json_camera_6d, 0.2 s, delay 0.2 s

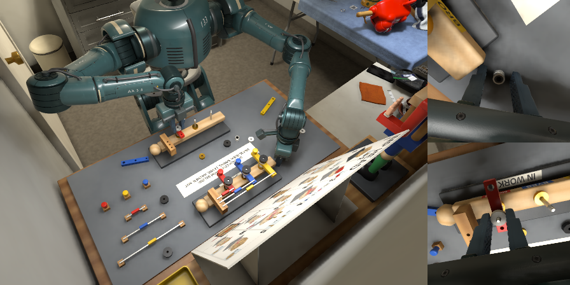R -124 -54 945, -2 60 80, 82 -45 35, 21. L 229 56 977, -2 60 80, 27 -77 58, 34. Base. Camera 1699, 2 -59 -80
{"right": {"position": [-0.124, -0.054, 0.945], "rotation": [-0.571, -0.664, 0.482, 0.821, -0.450, 0.352], "gripper": 0.021}, "left": {"position": [0.229, 0.056, 0.977], "rotation": [-0.963, -0.225, 0.146, 0.268, -0.771, 0.577], "gripper": 0.034}, "base": [0.000, 0.000, 0.000]}

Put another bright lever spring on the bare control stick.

{"right": {"position": [-0.125, -0.053, 0.946], "rotation": [-0.570, -0.667, 0.479, 0.821, -0.451, 0.350], "gripper": 0.000}, "left": {"position": [0.229, 0.056, 0.977], "rotation": [-0.963, -0.226, 0.145, 0.268, -0.772, 0.577], "gripper": 0.000}, "base": [0.000, 0.000, 0.000]}
